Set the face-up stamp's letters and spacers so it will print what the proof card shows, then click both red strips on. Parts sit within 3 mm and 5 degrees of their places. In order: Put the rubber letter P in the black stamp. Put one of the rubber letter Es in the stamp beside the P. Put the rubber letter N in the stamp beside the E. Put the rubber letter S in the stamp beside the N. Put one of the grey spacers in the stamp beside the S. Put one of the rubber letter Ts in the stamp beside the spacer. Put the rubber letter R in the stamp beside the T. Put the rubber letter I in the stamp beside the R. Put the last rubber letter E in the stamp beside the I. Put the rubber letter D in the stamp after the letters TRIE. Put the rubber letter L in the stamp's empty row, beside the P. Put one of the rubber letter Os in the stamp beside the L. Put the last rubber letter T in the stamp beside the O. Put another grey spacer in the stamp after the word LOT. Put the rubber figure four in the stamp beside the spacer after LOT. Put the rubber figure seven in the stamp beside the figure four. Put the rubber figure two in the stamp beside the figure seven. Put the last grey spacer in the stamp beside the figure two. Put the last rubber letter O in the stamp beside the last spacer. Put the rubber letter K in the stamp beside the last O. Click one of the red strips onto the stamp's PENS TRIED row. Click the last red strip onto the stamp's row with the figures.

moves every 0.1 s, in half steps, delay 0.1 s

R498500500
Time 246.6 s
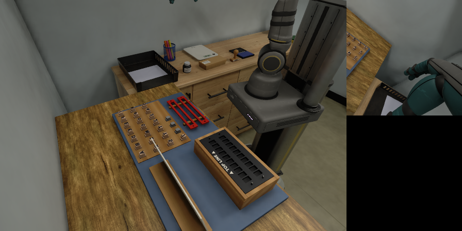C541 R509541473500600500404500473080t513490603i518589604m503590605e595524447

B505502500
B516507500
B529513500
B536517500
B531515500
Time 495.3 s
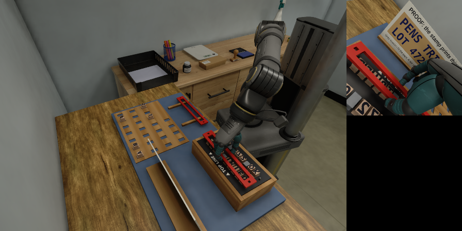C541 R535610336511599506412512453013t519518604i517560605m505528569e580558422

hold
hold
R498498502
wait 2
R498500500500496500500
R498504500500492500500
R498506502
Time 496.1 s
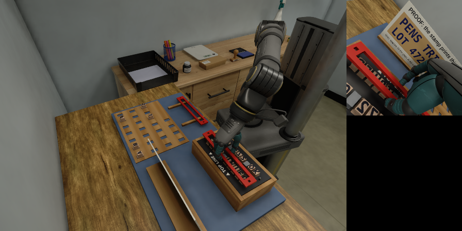C541 R535610337510599506413512452013t519518604i517560605m505528569e580558422

R498508502
R498508502
R500508502
R500508502
R502504502498500500500
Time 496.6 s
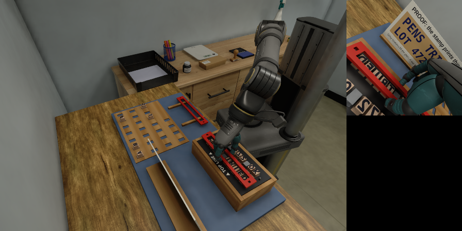C541 R535612337510599506414512450013t519518604i517560605m505528569e581558422

R503504504497500505500
R503504504494500511500
R501506504490500516500
R500508502491500518500
R500506502492500513500
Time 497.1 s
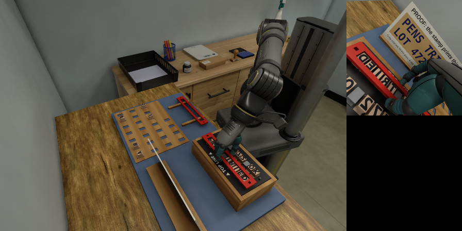C541 R535613337504600502414504450013t519518604i517560605m505528569e584557424

hold
hold
hold
hold
Rt500498501i500506500
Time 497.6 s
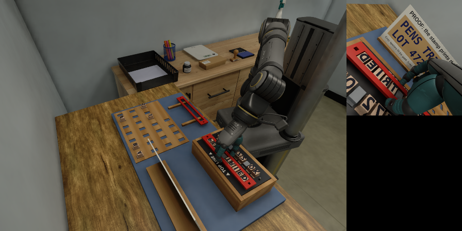C541 R535613337500600500414500450013t519518604i517560605m505528569e585557425

Rt500496501i500509500
Rt500495501i500510499
Rt500498500i500503500
Rt500501500i500497501
Ri500495501
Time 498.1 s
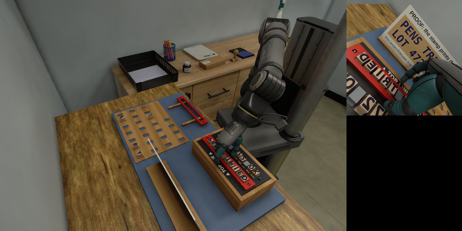C541 R535613337500600500413500450021t519515605i517568605m505528569e585557425

Rt500502500i501496501
Ri501497500
hold
Ri500499500
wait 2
R498486502500504500500
R498474502500506500500
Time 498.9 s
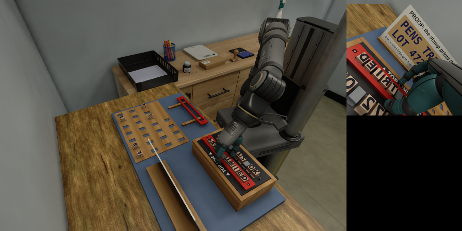C541 R535613337500600500413500450016t519516605i518563605m505528569e585557425

R498472502
R498482502500504500500
hold
hold
hold
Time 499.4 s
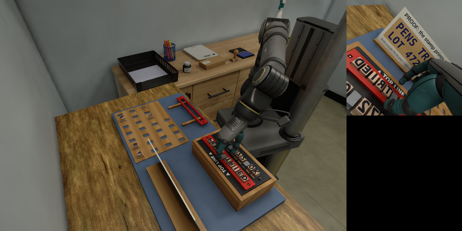C541 R535610337500600500412500453016t519516605i518563605m505528569e585557425

hold
hold
hold
R498500500
hold
hold
Rt500508500i500493500
Ri500490500
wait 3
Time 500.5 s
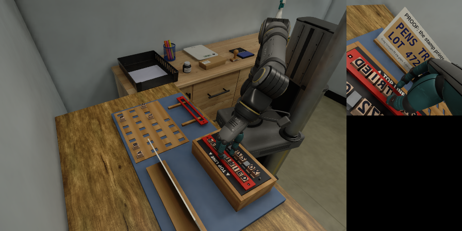C541 R535610337500600500412500453004t519524605i518553605m505528569e585557425

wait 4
R500508502
R500518502
R500524502
R498526500
R498524500
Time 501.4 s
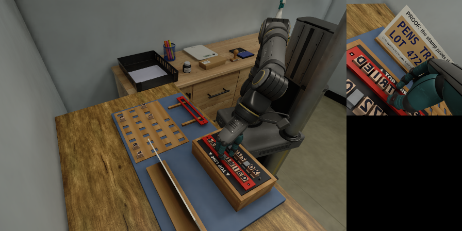C541 R535612337500600500412500453004t519524605i518553605m505528569e585557425

R498524502
R498524502t499501499i501502501
R498522502t499502499i501503501
R498512502t499503498
R500502502t498504498i501505502
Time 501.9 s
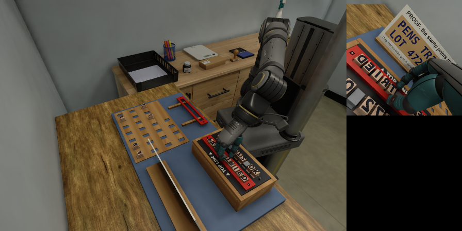C541 R535613337499600498412498453004t520523605i518552605m505528569e585557425

R500488500t498505498i501506502
R498478500t497506499i500506503
R498478500502500500500t500500501i499500500
Rt501497502
hold
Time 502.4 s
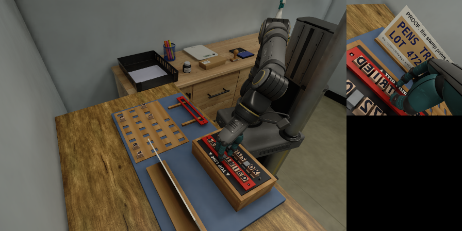C541 R535610337500600500412500453002t517527604i518556607m505528569e585557425

hold
hold
hold
R498508500
R498518500
R498528502
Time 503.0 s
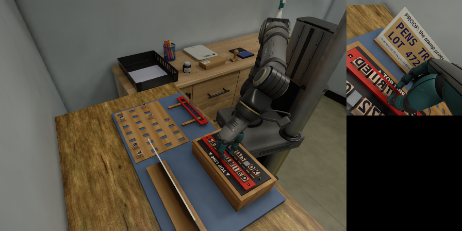C541 R535611337499600500412500453004t518524605i517553606m505528569e585557425

R498530502
R498528502
R498530502t501501500i501500500
R498532502
R500528502t502502499
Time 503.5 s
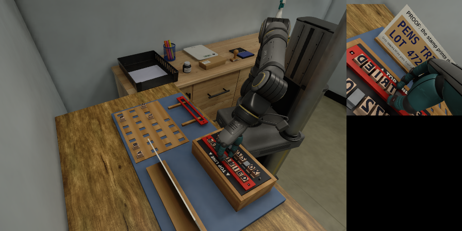C541 R535613337498600499412498453004t519524605i518553605m505528569e585557425

R500514500i501501501
R500500500t502503498i501502501
R500488500t502504498i501502502
R500476500t501505498
R500476500t499500501i499500500
